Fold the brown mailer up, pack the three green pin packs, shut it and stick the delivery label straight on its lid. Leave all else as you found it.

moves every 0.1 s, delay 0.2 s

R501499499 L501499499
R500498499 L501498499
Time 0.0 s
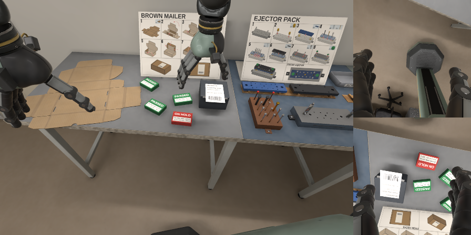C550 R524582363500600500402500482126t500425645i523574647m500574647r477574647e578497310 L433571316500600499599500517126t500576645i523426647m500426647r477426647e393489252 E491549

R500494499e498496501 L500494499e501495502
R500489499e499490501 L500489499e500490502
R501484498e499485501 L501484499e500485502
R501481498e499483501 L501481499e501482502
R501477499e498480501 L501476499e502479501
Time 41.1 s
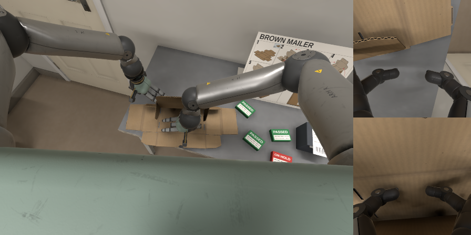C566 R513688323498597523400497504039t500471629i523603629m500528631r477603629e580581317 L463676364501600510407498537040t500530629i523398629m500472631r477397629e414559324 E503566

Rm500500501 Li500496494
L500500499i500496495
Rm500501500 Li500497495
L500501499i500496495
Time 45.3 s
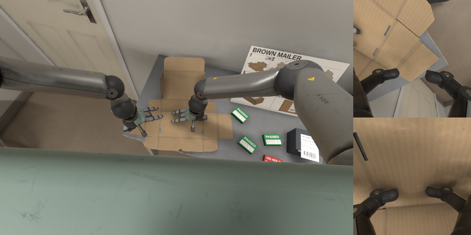C566 R524707341499599513400498506040t500470627i523603628m500528629r477603629e580586314 L463683319501599514419509443040t500530629i523398630m500472631r477397629e397574311 E503566

L544523471500475496500
Rm500500504 L545526473501474496500
R501509498t500500504 L545527474501474496500e545540495
L535520480500480496500e535528494
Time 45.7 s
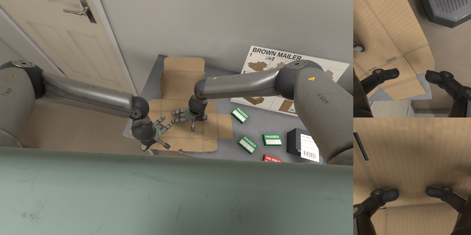C566 R524706341499599513400498506040t500471628i523603628m500528629r477603629e580586314 L481693305501599516447514417040t500530629i523398630m500472631r477397629e414591313 E503566

Rt500500504 L517509490500490498500
hold
Rt500500504
hold
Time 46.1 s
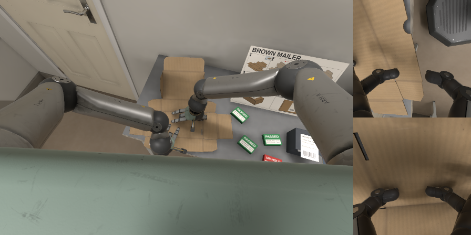C566 R523706341499599513400498506040t500471628i523603629m500528630r477603629e579587315 L490699300501598517464516408040t500530629i523398630m500472631r477397629e424599312 E503566

Rm500500504 L500500500
Rt500500505 L501501500
L502508501500497499500
L504514502500494499500
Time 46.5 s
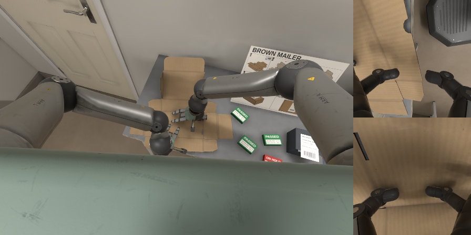C566 R524706341499599513400498506040t500470629i523603629m500528630r477603629e579586315 L490699301501598517463516408040t500530629i523398630m500472631r477397629e424599311 E503566

L504516503500493499500
L504512506500494499500
Rt500499504m500501503 L502507508
L501501509
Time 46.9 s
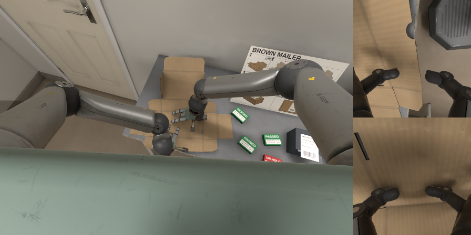C566 R524706341499599513400498506040t500471629i523603629m500528631r477603629e580586315 L491705302501598517472517405040t500530629i523398630m500472631r477397629e425602309 E503566

L500494508505500499500
L500488505509500499500
L500486506511500500500
L500485508511500500500e494505493
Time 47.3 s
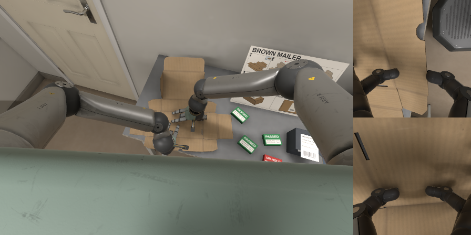C566 R524706341499599513400498506040t500471629i523603629m500528631r477603629e580586315 L492703305501597524473523407042t500531629i523398630m500472631r477397629e424602310 E503566

L500484511512499499500t500497500e489508490
L499484515512499499500e490504493
Rt500498504 L500485521511500500500t500494500e495498500
Rm500501502 L501486528510500500500t500493499
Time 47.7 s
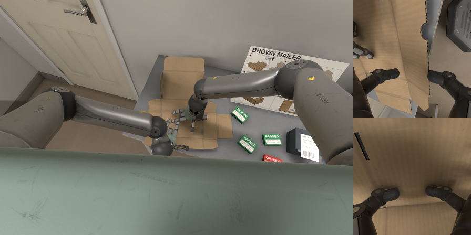C566 R524706342499599513400498506039t500471629i523603629m500528631r477603629e580586315 L492696308502592539474538411044t500534629i523398630m500472631r477397629e421604307 E503566

Rt500498503 L502489534508500500500t500491499
L503492538506499500500t500490500
L503499537505500500500t500492500e507480518
L503502534505500499500e509478519
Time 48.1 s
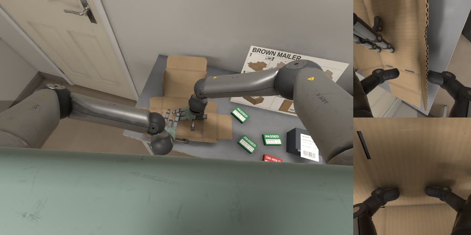C566 R524706342499599513400498506038t500471629i523603629m500527630r477603629e579586315 L492692320502588548473547416041t500530629i523398630m500472631r477397629e420601309 E503566

Rt500497504m500503503 L502508530505500499500e512481516
L502513526505500500500e514486513
L501515521504500500500
L501514514503500500500t500499501
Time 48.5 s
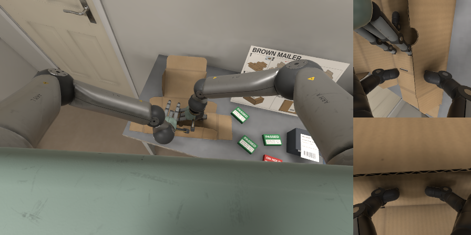C566 R524706342499599513400498506038t500471628i523603629m500527630r477603629e579586315 L493695333502584554474552419037t500527628i523398630m500472631r477397629e425594315 E503566

L500509510
Rm500504503 Lt500503505
Rt500496503 Lt500504506
Lt500505507
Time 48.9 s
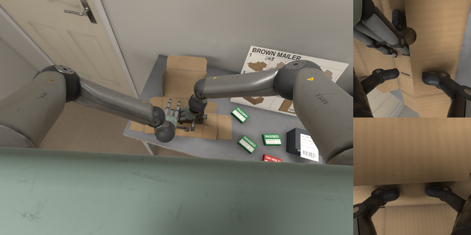C566 R524707343499599514400498506038t500471629i523603629m500527630r477603629e579587316 L493698335502584555473553420034t500524624i523398630m500472631r477397629e427593317 E503566

Lt500506508
Rt500496504 L500503507t500507508
Rm500505504 L499493496500500500500t500508509
L498482482497500500500t500509509e486506492
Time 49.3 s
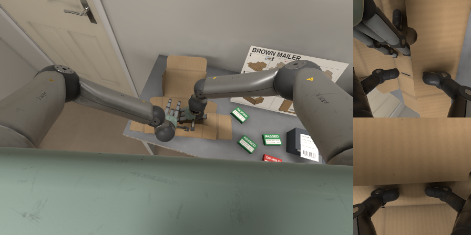C566 R524707343499599513400498506038t500471628i523603629m500527630r477603629e579587316 L493698335502584554473553420036t500526625i523398630m500472631r477397629e426593317 E503566

L498484468496501500500e488512488
Rm500506504 L497490460497502501500t500505503e492517486
Rt500496504 L490494463495506504500
L482494471491511506500t500498497
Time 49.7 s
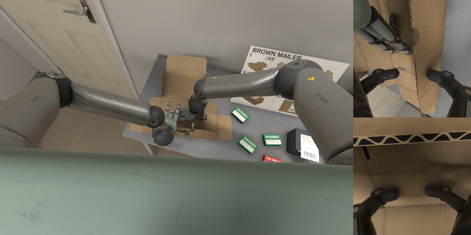C566 R524706341499599513400498506038t500471628i523603629m500527630r477603629e580586314 L492691322503587550472548417044t500534634i523398630m500472631r477397629e421598311 E503566

L467487480486516507500t500496495
R502508495499500500500t500495504m500507504 L455480490483519508500
R505497494496499500500 L449480503484524510500t500497497
R510485492493499499500 L448485513488530511500e460457498
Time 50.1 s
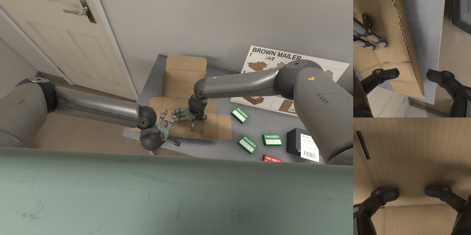C566 R524706341499599513400498506038t500471628i523603629m500527630r477603629e579586314 L479686312503595531450529418041t500531630i523398630m500472631r477397629e408593309 E503566

R521481486495500500500t500498502m500503502 L450490519491534511500
R532484477t500502498m500497498e535484496 L452492523492535511500
R538495472500499501500t500503497m500495497 L453493525492536511500
R536504474502499501500t500503497m500495497 L455493527493535510500
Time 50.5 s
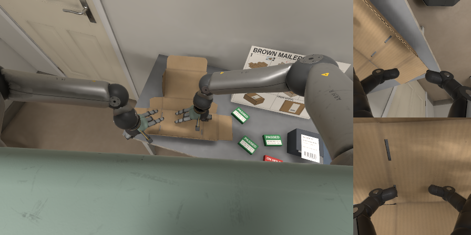C566 R533700334499600506400499505048t500467632i523603629m500533634r477603629e590581313 L457681319498599515414506449040t500530629i523398630m500472631r477397629e392576305 E503566

R524515482 L466497535494528508500
R508520494 L480500544496520506500
R501519500 L493503553497513505500e524495522
R500516500 L501504558498508504500e532497526
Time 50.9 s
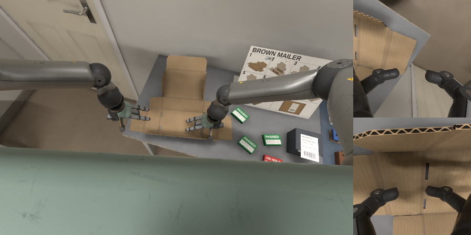C566 R542704328498600507400498504041t500470629i523603629m500528631r477603629e599581310 L442679332492599508401494486040t500530629i523398630m500472631r477397629e388570305 E503566

R501511499 L506504559499505503500e536500525
L507505559500504502500e540503524
Rt500501503m500500503 L507505561500504502500
R501510499m500500504 L506505557499504503500
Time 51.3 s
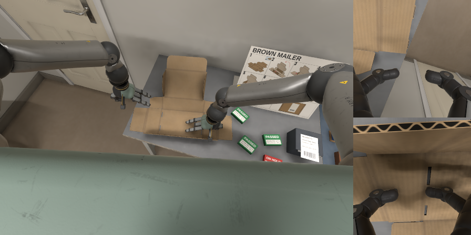C566 R542707329498600508400498504041t500470626i523603628m500528628r477603629e598584310 L442682361488599506401488500040t500530629i523398630m500472631r477397629e405569318 E503566

Rt500502504 L503502536500503502500
Rm500500505 L501500513
Rt500502505
Rm500500505
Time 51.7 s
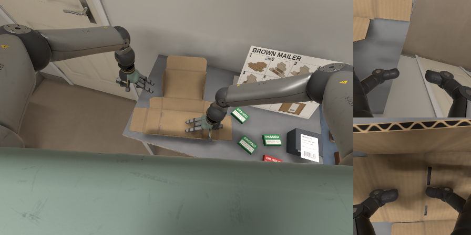C566 R542707328498600507400498504041t500470626i523603628m500528628r477603629e597584309 L443683377486599506401486504040t500530629i523398630m500472631r477397629e418571323 E503566

Rt500502505m500501505
Rt500502505m500501505
hold
Rt500502505m500501505 L501501500
Rm500501505
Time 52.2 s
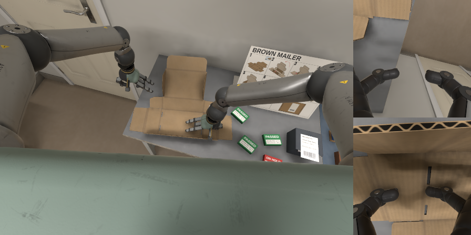C566 R542707329499600507400498504040t500470628i523603629m500528629r477603629e597584310 L443683377486599506401486504040t500530629i523398630m500472631r477397629e418571323 E503566

Rt500501505
Rt500501505m500501505
hold
Rt500501505m500501505 L501504506500501500500
L501512517500504500500
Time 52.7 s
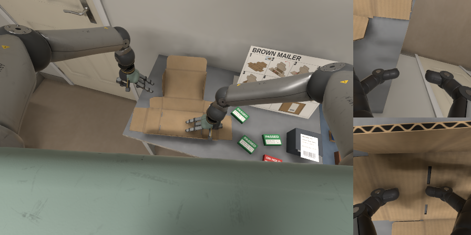C566 R542707329499600507400498504040t500471629i523603629m500528630r477603629e598584310 L443683377486599506401486504040t500530629i523398630m500472631r477397629e418571323 E503566

L501523519499505500500
L502533511
L502531497
L501518484
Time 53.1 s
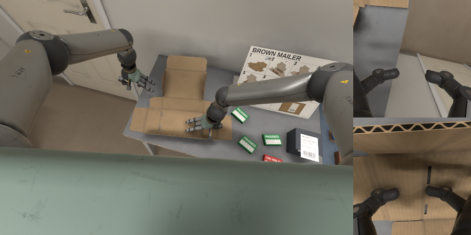C566 R542707329499600507400498504040t500471629i523603629m500528631r477603629e598584310 L444690383487599506401487509040t500530629i523398630m500472631r477397629e426575325 E503566

Rt500500505 L499506475
L498498470501500500500
L501496469i500499499e472493495
L507497468e480494496
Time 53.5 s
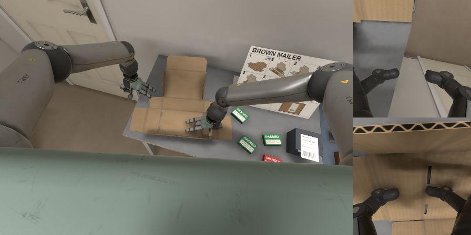C566 R542706329499600507400498504040t500471629i523603629m500528631r477603629e598584310 L444697374487599507401486509040t500530629i523398630m500472631r477397629e421579322 E503566

Rm500502504 L512500470500500499500
L515503471500500498500i500498498
Rt500500504 L517506473499500497500
L520508476499501496500i500497496
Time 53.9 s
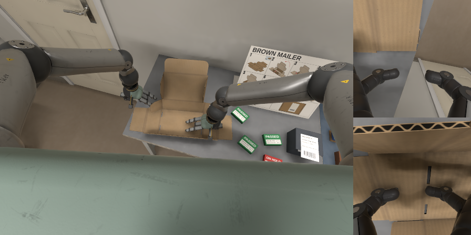C566 R542706329499600507400498504040t500471629i523603629m500528631r477603629e598584310 L448697361488599507401488508040t500530629i523400631m500472631r477397629e413578319 E503566

L522508481499501496500
L524508485499500497500i500495495
L527507489i500497497r500497498
Rt500500503m500503504 L528506495500501498500i500497498r500494496
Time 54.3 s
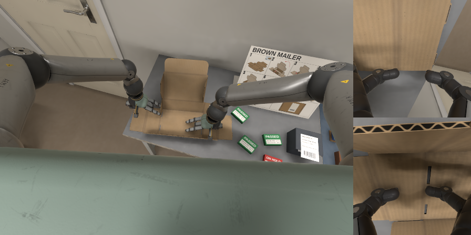C566 R543706329499600507400498504040t500470629i523603629m500528631r477603629e598584310 L457700352493600506401493508040t500530629i523400632m500472631r477405635e413582318 E503566

L524504502r500494494
L518502508i500496497r500496496
L509499503i500498498r500495495e510498504
L493496488r500497497
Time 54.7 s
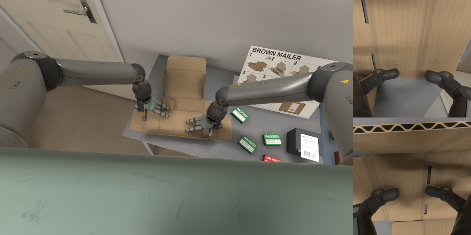C566 R542706329498600507400498504040t500471628i523603629m500528630r477603629e597584310 L466702352495600506401495509040t500530629i523398630m500472631r477398630e420584319 E503566

L478493481
L469492486i500498498r500498499
L466488495r500501501
L464483501r500502502
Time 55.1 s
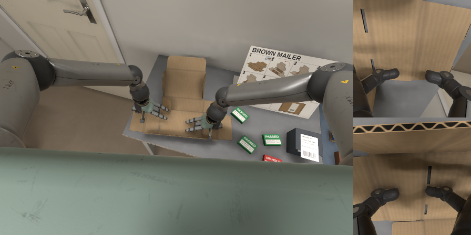C566 R542707329498600507400498504040t500471628i523603629m500528630r477603629e598584310 L459700346495600506401495509040t500530629i523399631m500472631r477395627e411582317 E503566

L465478500r500503503
L468475491500500501500e471479489
Rt500500503 L474475479500500502500
Rm500503505 L481477464500500504500
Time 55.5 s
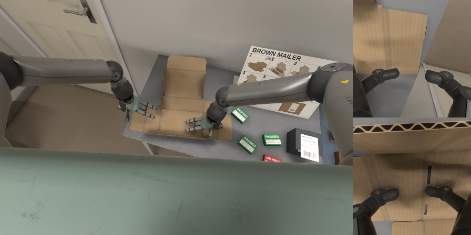C566 R542707329498600507400498504040t500470628i523603629m500528630r477603629e598584310 L446692345495600506401495509040t500530629i523399631m500472631r477397628e400576313 E503566

L487482452500500505500
Rm500504505 L492490447500500504500
L495498446500500503500e488502488
Rt500501503 L495501445500499503500e491504490
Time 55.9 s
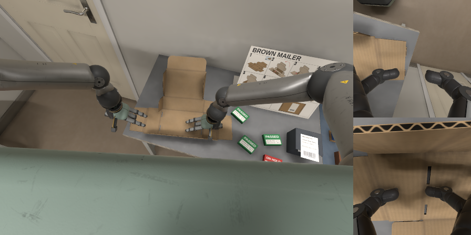C566 R542707329498600507400498504040t500470628i523603629m500528630r477603629e598584310 L438683325490599507401489509040t500530629i523399631m500472631r477397629e387570304 E503566

L496501456e493505491
L499501478
hold
L501500501
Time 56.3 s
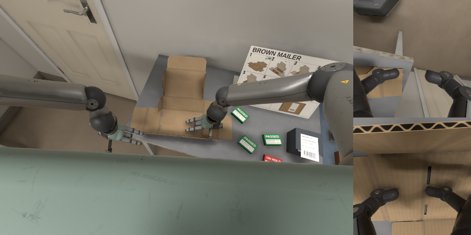C566 R542706329498600507400498504040t500470628i523603629m500528630r477603629e598584310 L436683307487599507401486508040t500530629i523399631m500472631r477397629e383571301 E503566

Rm500505505
hold
L501501500
L504513496
L507526492500499500500
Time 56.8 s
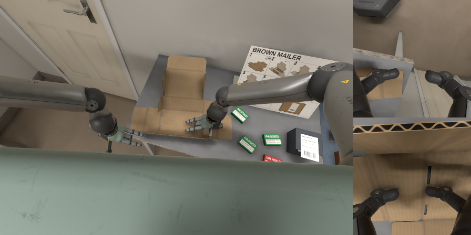C566 R542706329498600507400498504040t500470628i523603629m500528630r477603629e598584310 L436683307487599507401486508040t500530629i523399631m500472631r477397629e384571300 E503566

Rm500505506 L507533495
L505531503
L505518516500500500500
L506503527e511498511
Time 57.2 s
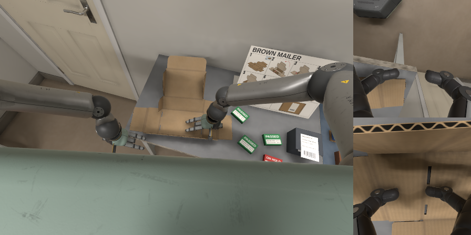C566 R542706329498600507400498504040t500470628i523603629m500528630r477603629e598584310 L438694305487599507401486508040t500530629i523399631m500472631r477397629e388579301 E503566

L510496531e513495514
Rm500506506 L514497530e516498515
L518500528499500499500
L522502526499500497500
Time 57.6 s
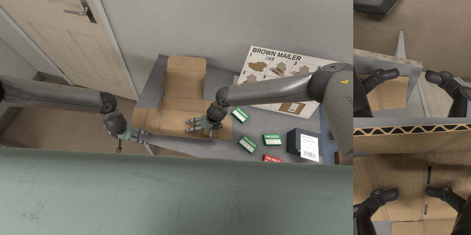C566 R542707329498600507400498504040t500470628i523603629m500528630r477603629e598584310 L441697316487599507401486508040t500530629i523399631m500472631r477398629e394579307 E503566

L525506523500500496500
L525508518500500496500r500498498
L527508512500500497500
L529507507500499497500i500497497
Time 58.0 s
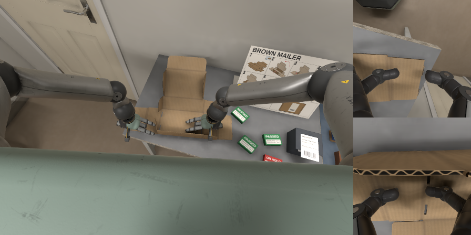C566 R542706329498600507400498504040t500470628i523603629m500528630r477603629e598584310 L450699327491599506401491508040t500530629i523399631m500472631r477399630e401581311 E503566

L532507501500499497500i500488490
Rt500502504 L531506494
Rm500507507 L521503489i500489490e515506505
L513500488i500494493r500500501
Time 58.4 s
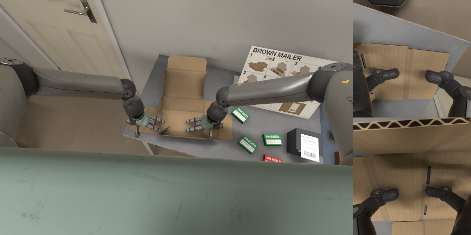C566 R543706329498600507400498504040t500470628i523603629m500528630r477603629e598584310 L462702329495600506400495508040t500530629i523402634m500472631r477397629e409585313 E503566

L504489498500500499500
Rt500500503m500506506 L494476509i500495494
L484468512501500498500
L476468507501501495500i500497497r500499499
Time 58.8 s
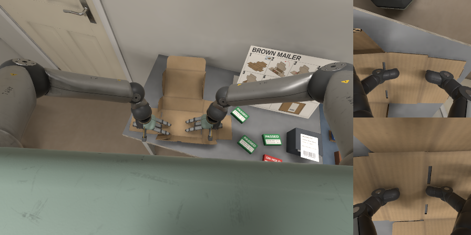C566 R542706329498600507400498504039t500471629i523603629m500529630r477603629e598584310 L466699327496600506400495508040t500530629i523398630m500472631r477397629e408583315 E503566

Rt500500503 L466480508502501492500i500499499
Rt500499503 L459497511503501489500e452485467
L464519511503501489500i500499499e465496470
L474535510504501490500i500498498e482508478
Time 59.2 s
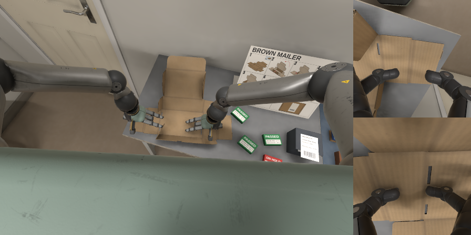C566 R542706329498600507400498504039t500471628i523603629m500529630r477603629e598584310 L454688331505600508400504509040t500530629i523398630m500472631r477399631e389574305 E503566

L486528506e493511487
L495510503502500498500e498505495
Le499500499
L501500500
